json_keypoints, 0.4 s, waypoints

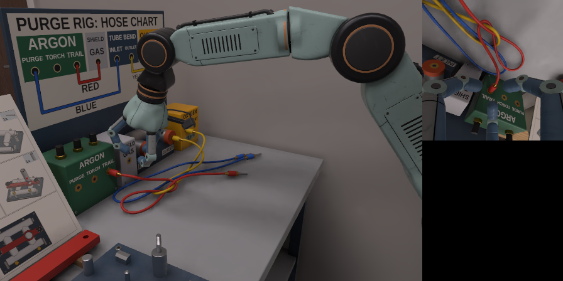R 611 105 114, 33 -2 -95, 2 100 -1, 37, tips 0 -26 132, 23 13 132, -23 13 132. Base. Camera 142 628 419, 44 -82 -36, -88 -48 2
{"arm": {"points": [571.5, 106.9, 227.5, 610.0, 76.7, 114.3, 611.2, 133.2, 113.8], "thumb": [0.0, -26.5, 132.4], "index": [22.5, 12.9, 132.1], "middle": [-23.0, 13.0, 132.4]}, "base": [0.0, 0.0, 0.000]}

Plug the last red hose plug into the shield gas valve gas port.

{"arm": {"points": [562.1, 69.3, 220.2, 572.7, 33.1, 102.8, 594.1, 86.1, 102.3], "thumb": [0.0, -27.0, 132.4], "index": [22.6, 12.9, 132.1], "middle": [-23.1, 12.9, 132.5]}}
